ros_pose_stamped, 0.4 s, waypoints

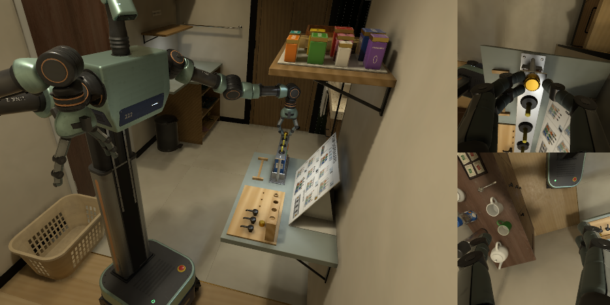R 331 -394 491, 0 0 -100, 0 100 0, 126, tips 0 -75 146, 12 74 147, -12 74 147. L 480 684 168, 0 0 -100, 94 33 0, 25, tips 0 22 146, 12 -21 147, -12 -21 147. Base. Camera 916 -744 882, -42 75 -51, 87 50 3
right_pose: {position: {x: 0.3314, y: -0.3944, z: 0.4906}, orientation: {x: 0.000, y: -1.000, z: 0.000, w: 0.001}}
right_gripper: {position: 0.1261}
right_thumb: {thumb_x: 0.0000, thumb_y: -0.0749, thumb_z: 0.1456}
right_index: {index_x: 0.0115, index_y: 0.0736, index_z: 0.1467}
right_middle: {middle_x: -0.0115, middle_y: 0.0736, middle_z: 0.1467}
left_pose: {position: {x: 0.4798, y: 0.6838, z: 0.1681}, orientation: {x: 0.577, y: 0.816, z: -0.001, w: 0.001}}
left_gripper: {position: 0.0251}
left_thumb: {thumb_x: 0.0000, thumb_y: 0.0216, thumb_z: 0.1458}
left_index: {index_x: 0.0115, index_y: -0.0206, index_z: 0.1469}
left_middle: {middle_x: -0.0115, middle_y: -0.0206, middle_z: 0.1466}
base: {forward: 0.0000, left: 0.0000, turn_left: 0.000}

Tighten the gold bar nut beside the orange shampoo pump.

right_pose: {position: {x: 0.3312, y: -0.3952, z: 0.4902}, orientation: {x: 0.000, y: -1.000, z: 0.000, w: 0.000}}
left_pose: {position: {x: 0.4795, y: 0.6839, z: 0.1678}, orientation: {x: 0.579, y: 0.815, z: -0.002, w: 0.001}}
left_gripper: {position: 0.0139}
left_thumb: {thumb_x: 0.0000, thumb_y: 0.0156, thumb_z: 0.1458}
left_index: {index_x: 0.0115, index_y: -0.0146, index_z: 0.1469}
left_middle: {middle_x: -0.0115, middle_y: -0.0156, middle_z: 0.1466}
base: {forward: -0.0004, left: 0.0003, turn_left: 0.001}
